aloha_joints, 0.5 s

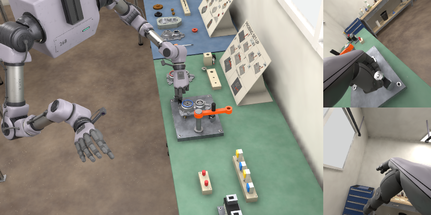R joints 2 25 129 146 50 -109, 569 -330 465, 88 -15 -44, 31 -50 80, 96, tips 15 -12 123, 26 105 124, 5 106 125, -16 106 122, -40 102 103. L joints -28 41 107 66 -48 -53, 294 381 81, 1 1 -100, -65 76 1, 20, tips 15 -29 124, 22 -66 125, 5 -63 125, -12 -42 56, -28 -40 51. Torso joints 681. Base. Camera 1238 -793 1333, -51 56 -66, 78 63 -7
[-0.496, 0.722, 1.860, 1.156, -0.829, -0.924, 0.21, 0.015, -0.029, 0.124, 0.022, -0.066, 0.125, 0.005, -0.063, 0.125, -0.012, -0.042, 0.056, -0.028, -0.040, 0.051, 0.036, 0.437, 2.250, 2.549, 0.872, -1.900, 1.00, 0.015, -0.012, 0.123, 0.026, 0.105, 0.124, 0.005, 0.106, 0.125, -0.016, 0.106, 0.122, -0.040, 0.102, 0.103, 0.681, 0.000, 0.000, 0.000]

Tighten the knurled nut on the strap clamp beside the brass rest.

[-0.162, 0.614, 1.637, 1.239, -1.584, -1.779, 0.06, 0.019, -0.059, 0.112, 0.021, -0.049, 0.119, 0.005, -0.049, 0.119, -0.011, -0.041, 0.056, -0.027, -0.040, 0.051, 0.033, 0.441, 2.252, 2.552, 0.873, -1.898, 1.00, 0.015, -0.012, 0.123, 0.026, 0.105, 0.124, 0.005, 0.106, 0.125, -0.016, 0.106, 0.122, -0.040, 0.102, 0.103, 0.681, 0.000, 0.000, 0.000]
